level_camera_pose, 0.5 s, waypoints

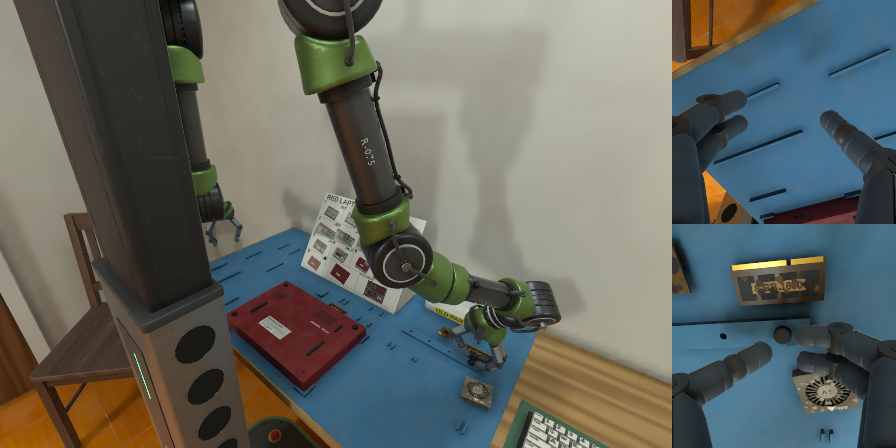R 337 628 572, -6 100 5, 74 8 -66, 17, tips 0 -18 130, 12 16 131, -12 17 131. L -421 545 1064, -1 100 0, 95 0 31, 61, tips 0 39 146, 12 -38 147, -12 -38 147. Base. Camera 652, 0 41 91, 100 0 0
R584657393494600505574508434017t500500500i500500500m500500500 L395636516499600500595500531061t500500500i500500500m500500500 B500500500

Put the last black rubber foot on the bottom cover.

R584661394494600505574508433017 L395636516499600500595500531060
